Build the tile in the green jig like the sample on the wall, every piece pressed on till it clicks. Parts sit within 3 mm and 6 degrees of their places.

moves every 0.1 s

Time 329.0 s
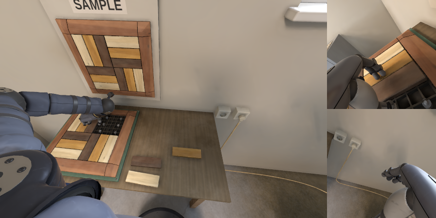C547 R615565267500600500542500591096t515488623i521606624m504606625r487607622l472604602e626550174 L399650367479598506597521490053t515488624i524420626m506420625r490459564l478460557e390562314 E524547

L492483503499500500500t500501500r500500502
L483486507498500500500t500499500
L476496510497500501500t500498500l501500501
L483507508
L494514503e506501507
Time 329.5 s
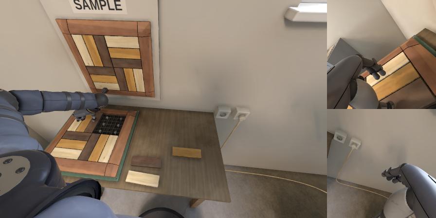C547 R615565267500600500542500591096t515488623i521606624m504606625r487607622l472604602e626550174 L391646370479598502597521489053t515487624i524420626m506420625r490459566l479460559e388560312 E524547

L500516500l500501501e506503506
L499518499e505506504
L497518499t502503501e506506506
Lt502505502
Lt502507502
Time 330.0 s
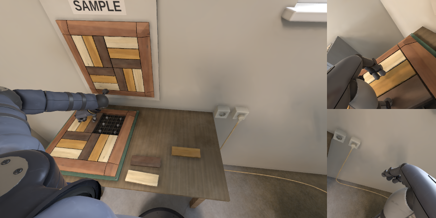C547 R615566267500600500542500591096t515488623i521606624m504606625r487607622l472604602e625550176 L392648372481598504597520489047t513481623i524420626m506420625r490459566l479461560e388560315 E524547

Lt503508502
L494515500t504510502
L494505500t504511502
L496495500t504512502
L502491501500506502500
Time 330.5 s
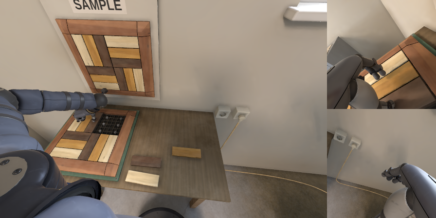C547 R615565267500600500542500591096t515488623i521606624m504606625r487607622l472604602e626550174 L391647370480598502597520489054t516489625i524420626m506420625r490459566l479461560e388559312 E524547

L510490500500512501500t500504500
L514492498500516501500t498496499
L515496498500518500500t498494499
L514500499500518500500
L513502500500519499500t499498500
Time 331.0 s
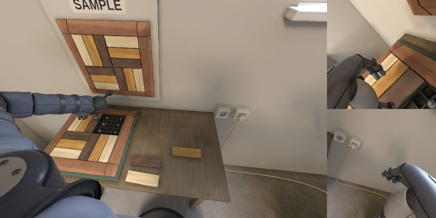C547 R615565267500600500542500591096t515488623i521606624m504606625r487607622l472604602e626550174 L398644370481598508590520462053t516488624i524420626m506420625r490459566l479461560e384557308 E524547

L513501500500519499500
L514500499500519499500
L515499499499518499500
L514500499499518499500
L514500500500519499500
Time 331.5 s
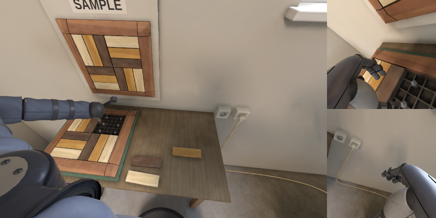C547 R615565267500600500542500591096t515488623i521606624m504606625r487607622l472604602e626550174 L406644370486598512572518433053t515487625i524420626m506420625r490459566l479461560e380556302 E524547

L513501500500519499500
L513500500499519500500
L514500499499518500500
L515499500500518499500
L514500500500519499500
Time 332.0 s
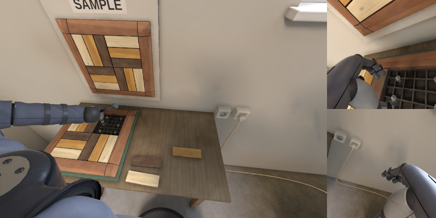C547 R615565267500600500542500591096t515488623i521606624m504606625r487607622l472604602e626550174 L413644370492598515544517412053t515487625i524420626m506420625r490459566l479461560e377555298 E524547

L513500500499519499500
L513500500499518499500
L514500500500518500500
L514500499500519500500
L514500498499519499500
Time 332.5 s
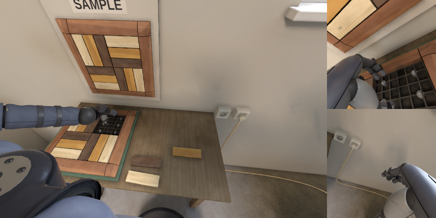C547 R615565267500600500542500591096t515488623i521606624m504606625r487607622l472604602e626550174 L421644370498599516511516402053t515487625i524420626m506420625r490459566l479461560e376554294 E524547

L513500498499519499500
L513500498499518500500
L513500497499518500500
L514500496499519500500
L514499496500519500500
